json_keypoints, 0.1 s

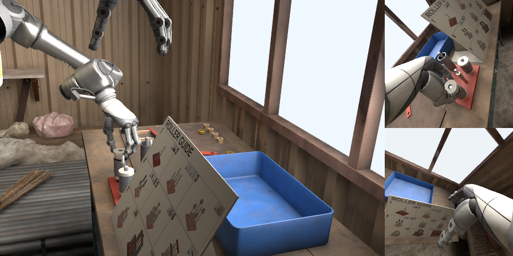R 596 -373 470, 0 0 -100, 100 -7 0, 104, tips 9 -10 133, 25 112 135, 7 113 135, -11 113 131. L 508 -26 116, -2 -2 -100, -90 43 1, 34, tips 14 -25 134, 26 -76 135, 7 -75 135, -12 -47 60. Base. Camera 715 -1088 569, 0 94 -33, 100 1 4
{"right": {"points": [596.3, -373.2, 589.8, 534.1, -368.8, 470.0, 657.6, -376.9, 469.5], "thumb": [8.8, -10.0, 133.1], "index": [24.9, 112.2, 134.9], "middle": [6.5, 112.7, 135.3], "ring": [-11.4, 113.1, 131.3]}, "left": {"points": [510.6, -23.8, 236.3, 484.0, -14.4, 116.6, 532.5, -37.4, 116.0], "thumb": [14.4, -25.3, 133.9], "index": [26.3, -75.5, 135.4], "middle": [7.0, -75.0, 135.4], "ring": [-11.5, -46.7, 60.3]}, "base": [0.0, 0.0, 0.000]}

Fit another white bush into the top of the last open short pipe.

{"right": {"points": [596.2, -373.0, 589.8, 534.1, -368.8, 470.0, 657.5, -376.8, 469.6]}, "left": {"points": [510.6, -23.6, 231.4, 490.7, -17.4, 111.6, 526.0, -34.2, 111.2], "thumb": [12.4, -36.2, 131.4], "index": [24.6, -70.0, 134.2], "middle": [7.0, -70.6, 133.6], "ring": [-11.0, -46.0, 60.7]}, "base": [-0.1, 0.1, 0.000]}
